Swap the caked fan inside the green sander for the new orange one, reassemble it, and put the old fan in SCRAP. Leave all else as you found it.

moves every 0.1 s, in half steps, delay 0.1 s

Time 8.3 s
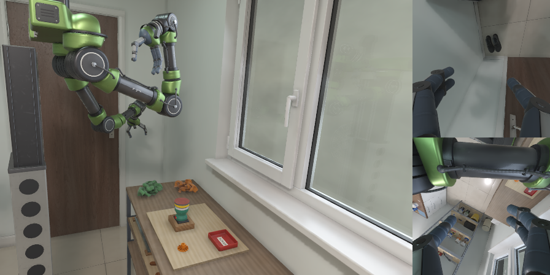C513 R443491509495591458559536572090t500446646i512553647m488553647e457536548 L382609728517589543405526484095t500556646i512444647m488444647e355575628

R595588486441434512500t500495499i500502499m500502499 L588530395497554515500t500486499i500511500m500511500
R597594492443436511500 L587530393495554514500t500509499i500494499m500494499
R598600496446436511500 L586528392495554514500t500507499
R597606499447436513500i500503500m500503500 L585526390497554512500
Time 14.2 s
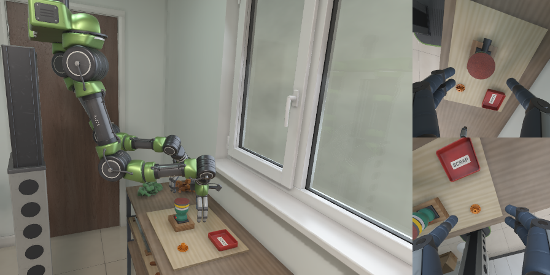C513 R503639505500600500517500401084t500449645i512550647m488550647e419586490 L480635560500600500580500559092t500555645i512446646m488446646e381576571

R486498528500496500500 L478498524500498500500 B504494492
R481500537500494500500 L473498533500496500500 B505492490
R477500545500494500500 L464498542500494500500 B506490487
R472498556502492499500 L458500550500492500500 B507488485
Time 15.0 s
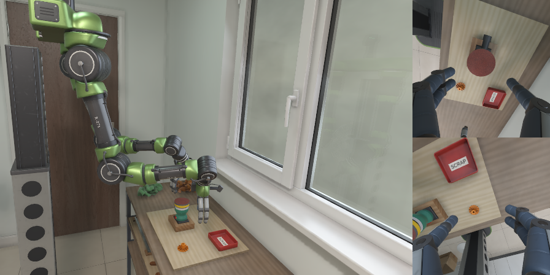C513 R504639503500600500517500401084t500449645i512550647m488550647e420587484 L481635558500600499581500558092t500555645i512446646m488446646e383581570

R471496555500492500500 L456498548 B506491487
R475498547 L464500542500494500500 B505492490
R481498535500496500500 L473498531 B503494493
R489500521 L485498519 B501497496
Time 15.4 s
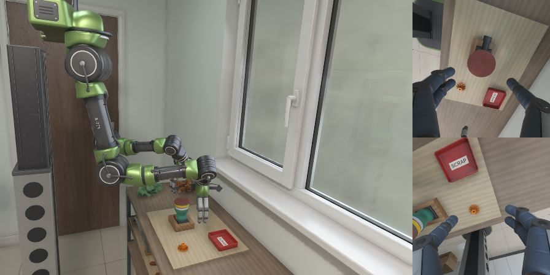C513 R503639504500600500517500401084t500449645i512550647m488550647e420588480 L481635559500600499581500558092t500555645i512446646m488446646e382584570

hold
L492498506
R495496504
hold
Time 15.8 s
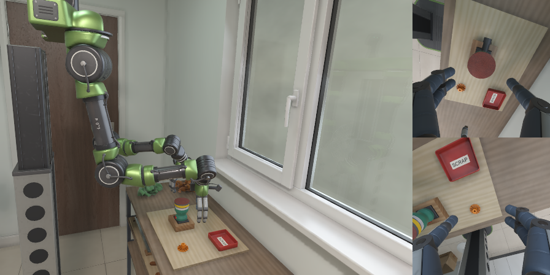C513 R502639505500600500517500401084t500449645i512550647m488550647e419588480 L480635559500600499581500558092t500555645i512446646m488446646e381585570

hold
hold
hold
hold
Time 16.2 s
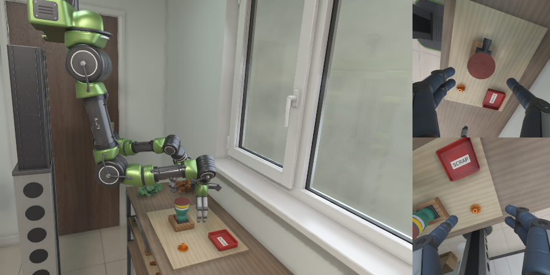C513 R502639505500600500517500401084t500449645i512550647m488550647e419588480 L480635560500600499581500558092t500555645i512446646m488446646e381585570

hold
L497526502500510500500t500496500i500504500m500504500
L497556502500520500500t500492501i500506501m500506501
L494584502500528500500t500497500i500503500m500503500
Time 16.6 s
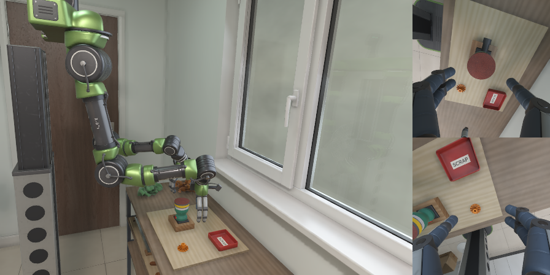C513 R502639505500600500517500401084t500449645i512550647m488550647e419588480 L480637560500600499583500556089t500553645i512447646m488447646e381585570

L496596501502528499500t500491500i500507500m500507500
L496592501502522499500t500502500i500499500m500499500
L496578501t500502500i500499500m500499500
L496550501
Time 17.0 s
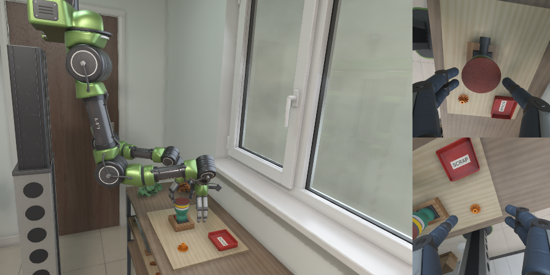C513 R502639505500600500517500401084t500449645i512550647m488550647e419588480 L480649560500600500589500545078t500547646i512452647m488452647e380585571

L496526501499502498500
hold
hold
hold
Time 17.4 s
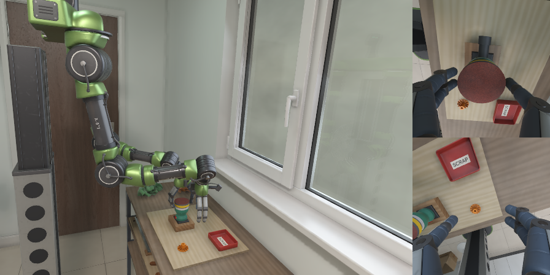C513 R502639505500600500517500401084t500449645i512550647m488550647e419588480 L479656560500600500590500543084t500551646i512450647m488450647e380585571

hold
L500498500500498500500t500497500i500504500m500504500
Lt500496500i500505500m500505500
L500498500500496500500
Lt500496500i500505500m500505500
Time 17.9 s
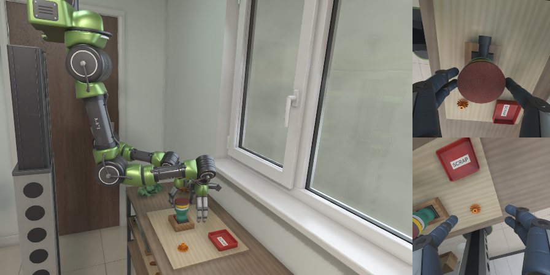C513 R502639505500600500517500401084t500449645i512550647m488550647e419588480 L480656560500600500590500544078t500548646i512453647m488453647e380585571

L498498501500496500500t500496500i500505500m500505500
L498498501500494500500t500496500i500505500m500505500
L498498501500484500500t500496500i500505500m500505500
L497498500500470500500t500498500i500502500m500502500
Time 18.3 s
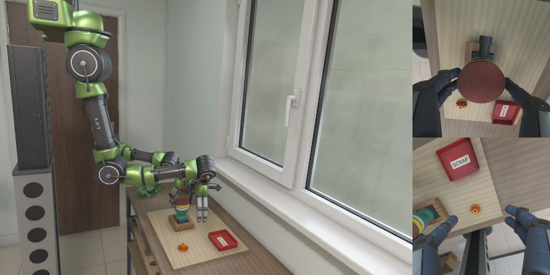C513 R502639505500600500517500401084t500449645i512550647m488550647e419588480 L480656560500600500589500546071t500545646i512458647m488457647e381585571

L497498500500432500500t500491499i500506499m500507499
L497498500500396500500t500484498i500511499m500512499
L498498501500368500500t500482498i500513499m500513499
L500496500502354499500t500481497i500514498m500514498
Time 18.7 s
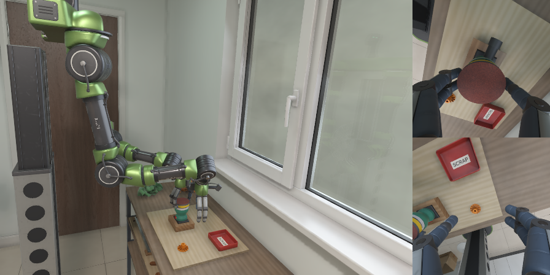C513 R502639505500600500517500401084t500449645i512550647m488550647e419588480 L480656560499600499565501576068t500544645i512459646m488459646e385584569

L500496500503348500500
L498496501503346500500
L498496501503346500500
L498496501501346502500
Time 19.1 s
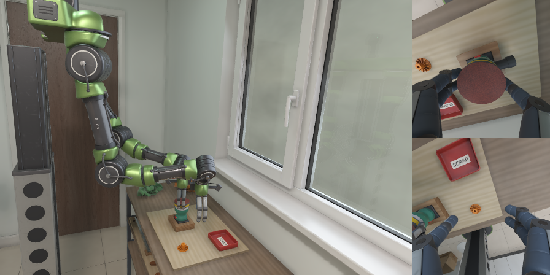C513 R502639505500600500517500401084t500449645i512550647m488550647e419588480 L480656559501600499490501599067t500544645i512460646m488459646e399577564

L500496503501346502500
L500496503500346503500
L498494504500346503500
L497494502500346503500
